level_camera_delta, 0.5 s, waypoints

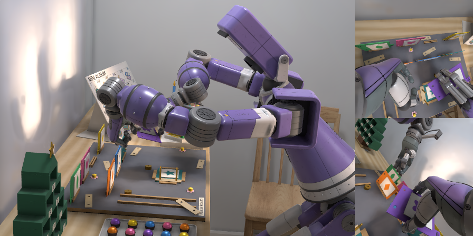R -73 588 1791, -39 92 5, -86 -35 -38, 85, tips 15 -2 124, 24 98 125, 6 97 125, -10 44 55. L -107 574 1684, 70 53 49, 63 -77 -7, 6, tips 17 -32 106, 18 -63 108, 7 -43 74, -10 -41 66. Base. Camera 763, 2 28 96, 100 -6 0

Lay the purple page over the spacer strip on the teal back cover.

R568539495503541471485t500511501i500494501m500495500r500500500 L511503467499554554501t500500500i500500500m500500500r500500500 B500500500
